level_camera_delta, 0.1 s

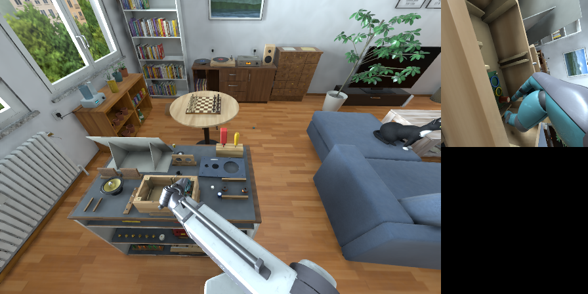R -178 798 484, 43 89 17, -35 0 94, 10, tips 15 27 122, 15 68 123, 6 36 87, -9 31 78, -18 32 70. Base. Camera 879, 0 69 73, 100 0 0

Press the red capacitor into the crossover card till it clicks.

R501502495500507500501t500500500i500501500m500500500r500500499l500500500 B500500500
